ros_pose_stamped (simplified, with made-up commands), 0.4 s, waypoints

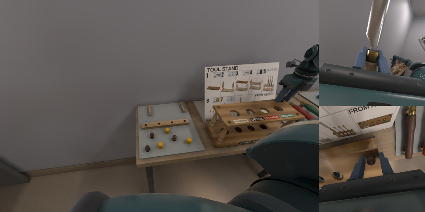R 300 -762 136, 2 0 -100, -29 -96 0, 36. L 336 342 506, 46 -83 32, -87 -48 1, 26. Base. Head -25 42. Camera 106 -35 525, 67 -31 -67, -42 -91 0
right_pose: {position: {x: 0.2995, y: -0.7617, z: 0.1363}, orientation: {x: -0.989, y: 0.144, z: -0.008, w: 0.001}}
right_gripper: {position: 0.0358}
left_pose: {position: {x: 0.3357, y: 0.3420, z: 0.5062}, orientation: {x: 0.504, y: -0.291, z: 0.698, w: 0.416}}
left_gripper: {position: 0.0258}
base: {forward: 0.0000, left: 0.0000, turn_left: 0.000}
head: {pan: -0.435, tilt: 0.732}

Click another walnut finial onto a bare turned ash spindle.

right_pose: {position: {x: 0.3076, y: -0.7224, z: 0.1831}, orientation: {x: -0.989, y: 0.144, z: -0.008, w: 0.002}}
left_pose: {position: {x: 0.3354, y: 0.3416, z: 0.5071}, orientation: {x: 0.503, y: -0.291, z: 0.699, w: 0.416}}
left_gripper: {position: 0.0001}
base: {forward: -0.0001, left: 0.0000, turn_left: 0.000}
